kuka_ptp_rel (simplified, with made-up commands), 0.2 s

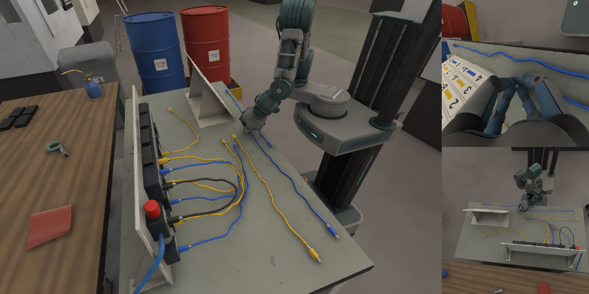R joints 58 -105 32 137 34 35 -15, 364 -142 33, 4 -63 -78, 67 59 -44, 7, tips 0 -9 159, 18 0 162, 0 17 162, -10 0 160. Torso joints 584. Base. Camera 692 653 632, -18 -74 -65, -96 28 -6

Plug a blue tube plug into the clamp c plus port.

PTP_REL {A1 2.06, A2 -2.00, A3 -2.29, A4 -0.83, A5 1.34, A6 2.52, A7 -2.26}
GRIP(0.0)
SET_thumb({thumb_x 0.0, thumb_y 1.9, thumb_z -0.8})
SET_index({index_x -4.2, index_y 0.0, index_z -3.1})
SET_middle({middle_x 0.0, middle_y -4.5, middle_z -2.5})
SET_ring({ring_x 4.5, ring_y 0.0, ring_z -3.0})
SET_torso({t1 -1.0})
